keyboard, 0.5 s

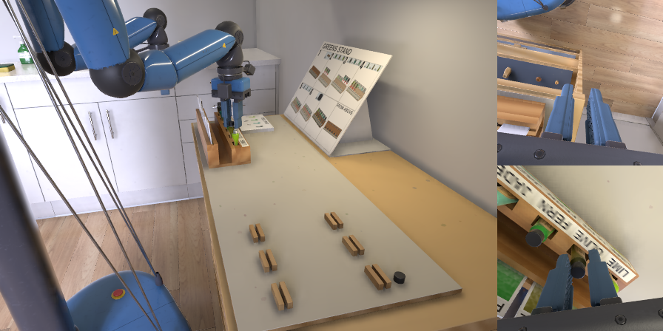R -53 290 890, 0 100 -1, 91 0 -42, 22. L -299 253 1159, 1 100 -1, -22 1 97, 19. Base. Camera 387, -1 43 90, 100 3 0

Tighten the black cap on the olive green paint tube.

R> a1 q31
